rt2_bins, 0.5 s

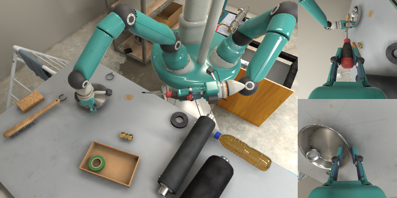R 308 -612 36, -14 0 -99, 99 0 -14, 24. L 423 -236 199, -17 -95 -26, -4 27 -96, 29. Camera 846 -436 814, -57 9 -82, 16 99 0

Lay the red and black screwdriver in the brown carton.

0 137 156 181 146 126 116 111 128 128 128 128 128 128 254
